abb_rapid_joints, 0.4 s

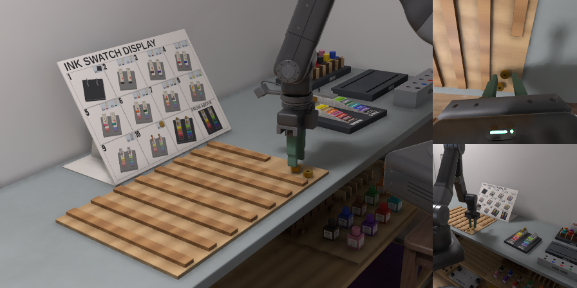R joints -45 46 114 0 20 12, 358 202 42, 0 0 -100, 54 -84 0, 32. Torso joints 466. Base. Camera -626 911 566, 82 -43 -37, -48 -88 -4
MoveAbsJ [-44.5,46.1,113.6,0.0,20.3,11.6], vmax, fine, tool0;
g_MoveTo 31.8;
Set_torso [466.5];
Set_base [0.0,0.0,0.0];

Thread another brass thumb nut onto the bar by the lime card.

MoveAbsJ [-44.3,46.4,113.7,0.0,19.9,11.5], vmax, fine, tool0;
Set_base [0.1,0.0,0.0];
